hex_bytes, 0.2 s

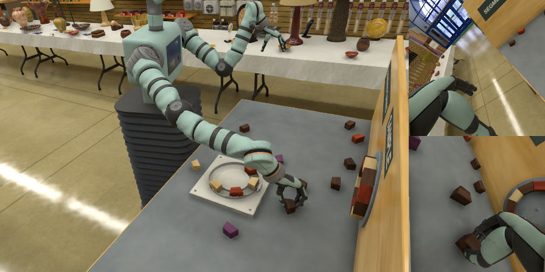R 205 653 577, 0 98 -21, 100 1 4, 20, tips 13 24 104, 18 56 105, 3 57 105. L 299 438 1353, 0 100 0, -97 0 24, 81, tips 13 10 103, 18 -89 104, 3 -90 105. Base. Camera 676, -4 56 83, 100 8 0

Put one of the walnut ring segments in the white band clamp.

7EA8007B2800800800F06800800800800800800800800800800800800800800800000800800800800800800800800800800800800
